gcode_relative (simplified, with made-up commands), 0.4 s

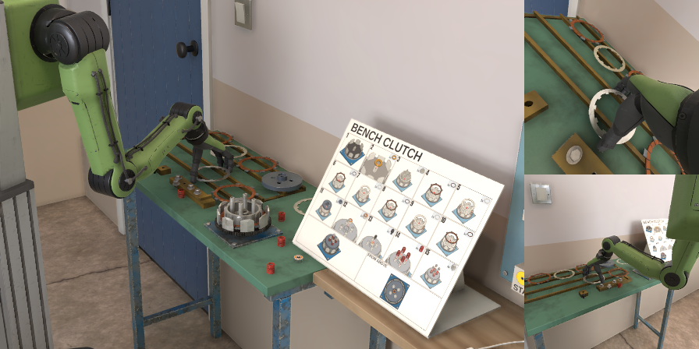R 494 -169 12, -6 4 -100, 99 -10 -7, 96, tips 11 -7 124, 23 115 116, 4 115 118, -14 113 115. Base. Camera -1027 -1369 844, 76 51 -40, 56 -83 1

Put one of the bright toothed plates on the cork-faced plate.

G91 G1 X0.0 Y-0.1 Z12.9
M100 (thumb) -0.8 -1.8 -0.2
M100 (index) 0.2 -2.5 0.8
M100 (middle) -1.0 -1.0 0.6
M100 (ring) 1.1 -3.7 1.2
